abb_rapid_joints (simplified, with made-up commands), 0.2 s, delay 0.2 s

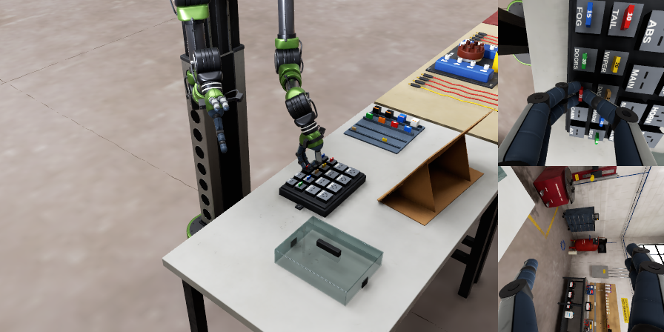R joints 31 -1 141 0 -100 0, 503 -469 1258, 85 -49 -17, 15 -8 99, 126, tips 0 -75 146, 12 74 147, -12 74 147. L joints -40 7 87 -25 -70 -131, 455 -51 893, -10 -1 -100, 99 9 -10, 1, tips 0 9 144, 12 -9 147, -12 -9 147. Torso joints 763. Base. Camera 1425 -1189 1966, -61 54 -58, 68 73 -4
T_ROB_R: MoveAbsJ [30.6,-0.9,140.8,0.3,-99.6,-0.5], v10, fine, tool0;
T_ROB_R: g_MoveTo 126.1;
T_ROB_R: Set_thumb [0.0,-74.9,145.6];
T_ROB_R: Set_index [11.5,73.7,146.7];
T_ROB_R: Set_middle [-11.5,73.7,146.7];
T_ROB_L: MoveAbsJ [-40.1,6.8,87.2,-25.2,-69.9,-130.9], v10, fine, tool0;
T_ROB_L: g_MoveTo 1.1;
T_ROB_L: Set_thumb [0.0,9.5,144.5];
T_ROB_L: Set_index [11.5,-8.9,147.1];
T_ROB_L: Set_middle [-11.5,-8.6,146.8];
Set_torso [762.6];
Set_base [0.0,0.0,0.0];

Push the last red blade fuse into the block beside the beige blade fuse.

T_ROB_R: MoveAbsJ [30.7,-1.0,141.0,0.4,-99.7,-0.5], v10, fine, tool0;
T_ROB_R: Set_thumb [0.0,-74.8,145.6];
T_ROB_R: Set_index [11.5,73.6,146.8];
T_ROB_R: Set_middle [-11.5,73.6,146.8];
T_ROB_L: MoveAbsJ [-40.1,6.6,87.8,-25.2,-70.2,-131.0], v20, fine, tool0;
T_ROB_L: g_MoveTo 8.5;
T_ROB_L: Set_thumb [0.0,13.0,143.9];
T_ROB_L: Set_index [11.5,-11.8,146.4];
T_ROB_L: Set_middle [-11.5,-11.6,146.3];
